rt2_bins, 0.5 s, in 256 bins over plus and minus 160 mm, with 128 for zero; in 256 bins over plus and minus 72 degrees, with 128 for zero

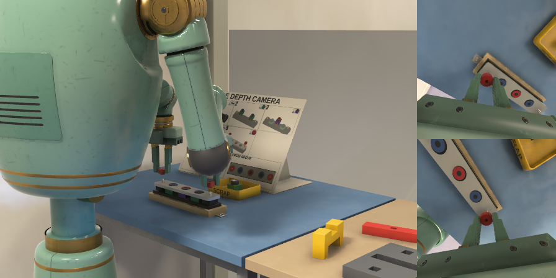R 351 -185 87, 0 -1 -100, 72 -69 1, 24. L 432 -4 89, -1 0 -100, 2 -100 0, 25. Base. Camera -1105 -790 496, 91 38 -18, 38 -92 -1

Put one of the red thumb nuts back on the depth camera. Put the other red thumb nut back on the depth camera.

0 127 128 116 128 128 128 255 128 128 115 128 128 128 254 128 128 128
